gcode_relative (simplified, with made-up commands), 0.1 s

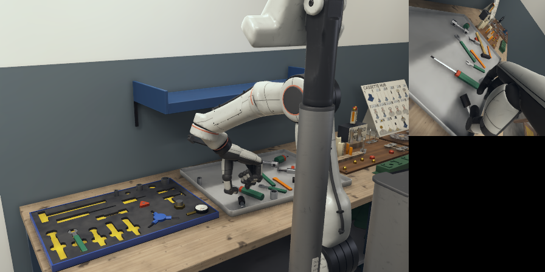R 526 -57 875, -12 -6 -99, 22 -97 4, 18, tips 24 39 154, 24 94 157, 9 62 105, -14 57 94, -30 55 84. Base. Camera -508 545 1436, 87 -39 -29, -41 -91 -1

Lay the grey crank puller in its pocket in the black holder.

G91 G1 X-0.1 Y-0.2 Z-1.1 A0.0 B-0.1 C-4.8 S18.2
